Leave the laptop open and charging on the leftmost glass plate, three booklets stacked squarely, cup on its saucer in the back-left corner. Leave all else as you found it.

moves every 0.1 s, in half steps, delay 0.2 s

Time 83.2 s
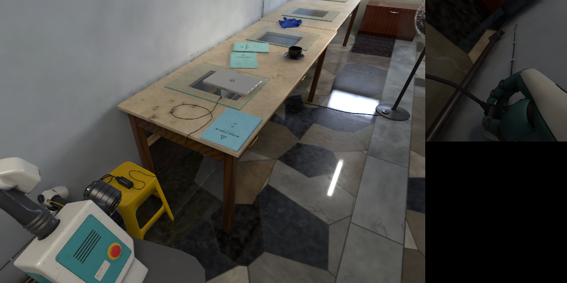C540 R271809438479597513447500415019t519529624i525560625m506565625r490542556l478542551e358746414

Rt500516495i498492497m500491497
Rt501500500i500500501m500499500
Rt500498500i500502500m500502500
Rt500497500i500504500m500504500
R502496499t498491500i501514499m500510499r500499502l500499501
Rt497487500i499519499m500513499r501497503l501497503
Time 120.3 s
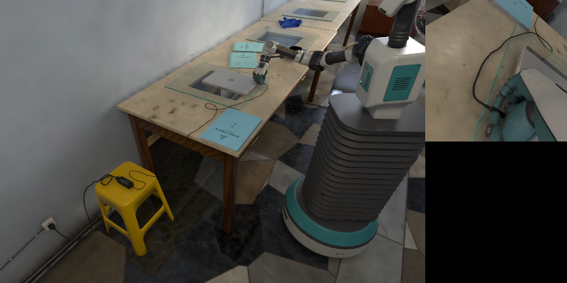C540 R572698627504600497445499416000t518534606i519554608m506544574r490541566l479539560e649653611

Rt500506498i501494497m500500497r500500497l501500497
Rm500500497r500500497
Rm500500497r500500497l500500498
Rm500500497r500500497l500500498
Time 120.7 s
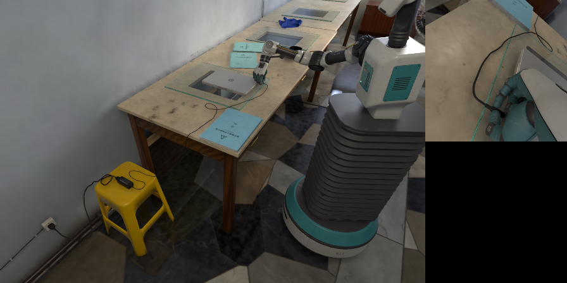C540 R572698627504600497445499416000t518535606i519554608m507544570r490540562l479539556e649653611

hold
R502496499493500504500t501511494i502489493m500500497r500501498l500501498
R500494500482498513500t502517490i504484489
R500494500486496511500t503519488i504483487m500500497r500501498
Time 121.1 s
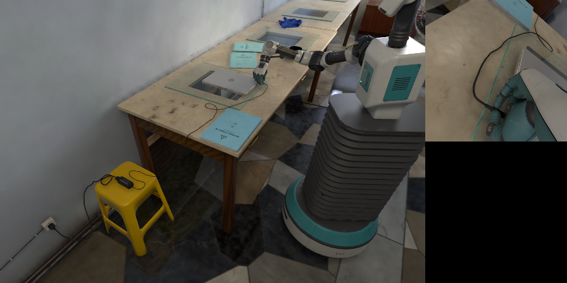C540 R572698627504600496445499416000t517535606i519554608m507544567r490540559l479540554e649653611

R499494498505496497500t502520488i503482487m500501498l500501499
R498494497525498484500r499501498
R496494498534500479500m500501499l500501499
Rr499501499
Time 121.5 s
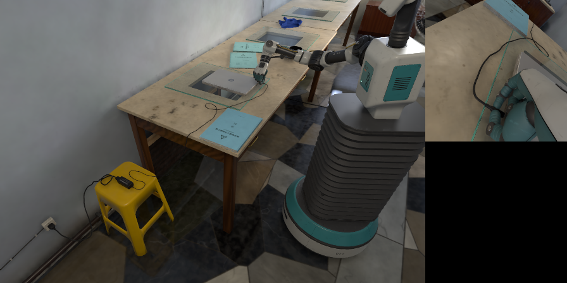C540 R572698627502600493447495415000t518536606i519553608m507544564r490541557l478541552e648652611

R497496502495500503500
R498496504476500515500
R499494506469502522500
R498494504
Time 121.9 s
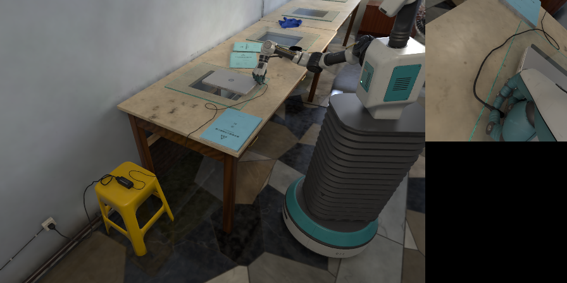C540 R571698627505600497447500415000t518536607i519553609m507545563r490542556l478542551e646653609

R497494502506500498500
R496494498525500484500
R495496496534500479500
R496494498
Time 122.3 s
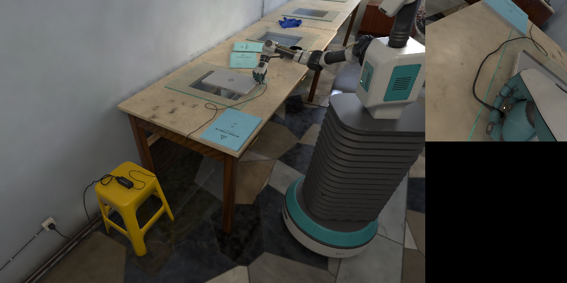C540 R571698628504600496447498415000t518536607i519553609m507545563r490542556l478542551e646653609

R497496499497500502500
R499496503483500511500
hold
R502494499
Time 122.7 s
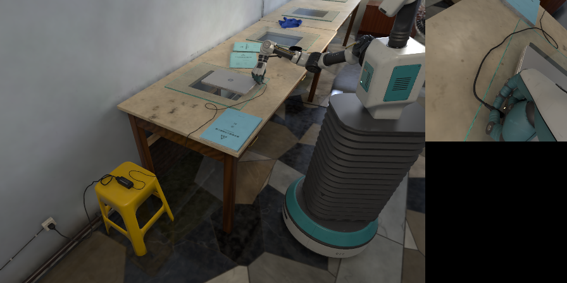C540 R570698628507600500447504415000t518536607i519553609m507545562r490542556l478542551e644654608

R501494494
R503494493
hold
hold
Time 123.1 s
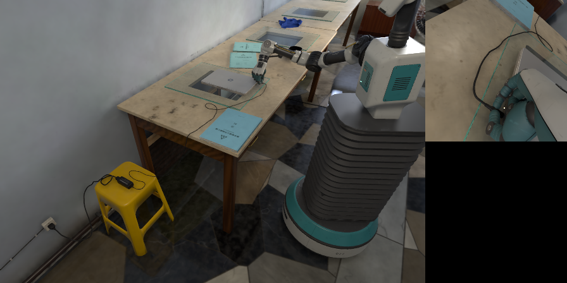C540 R570698628505600497447500415000t518536607i519553609m507545563r490542556l478542551e645653609

Rt501516490i503486490
Rt500506497i501495497
Rt500499500i500501500
Rt500497500i500503500
Rt500495500i499506500
Rt500489499i498513499m500499505r500500503l501498502
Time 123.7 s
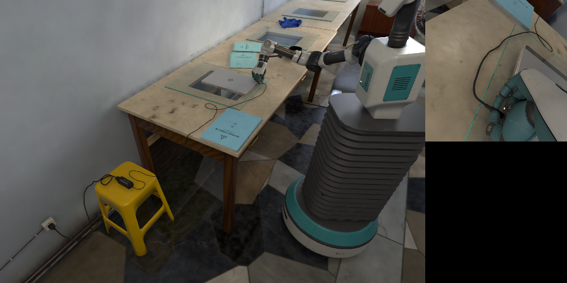C540 R570697628505600497447500415000t518534607i519553609m507545563r490542556l478542551e645653609

Rt500492500i499510499m500499506r500499504l500499503
Rt499498499m500500506r500500505l501498506
Rm500500506r500500504
R502484496t500503500m500499505r500500504l500500503
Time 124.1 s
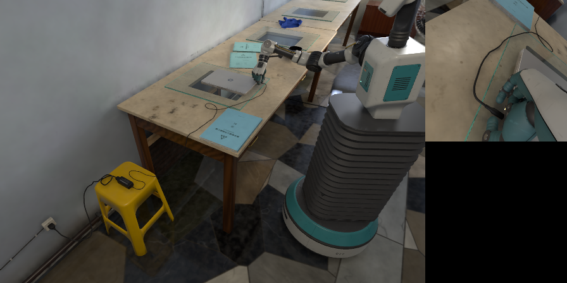C540 R570697628505600497447500415014t518525607i518565608m507544568r490542559l478540554e645653609

R502472499501500502500m500499504r500500502l500500502
R501460502504500507500t500501500r500500502l500500502
R503454505507502512500
R503448505510502515500
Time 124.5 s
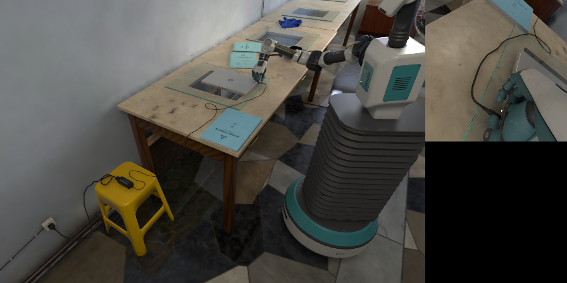C540 R570694628504600498447500415011t517528607i518566608m507543573r490542564l478540558e645652610

R503450505511500517500r500499501
R501466502507500512500
hold
R501496497r500499501
